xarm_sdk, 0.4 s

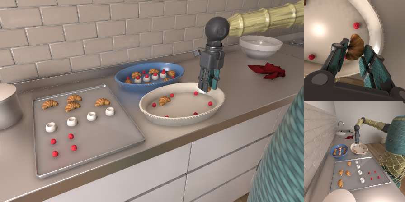R 583 -290 79, 0 -1 -100, -13 -99 1, 36. Base. Camera 107 366 475, 68 -51 -53, -60 -80 1
arm.set_servo_cartesian([582.9, -290.2, 78.9, 179.6, -0.1, -7.6])
arm.set_gripper_position(275)
base.move(0.0, 0.0, 0.0)

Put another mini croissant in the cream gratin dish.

arm.set_servo_cartesian([580.4, -292.7, 75.8, 179.3, 0.2, -8.1])
arm.set_gripper_position(273)
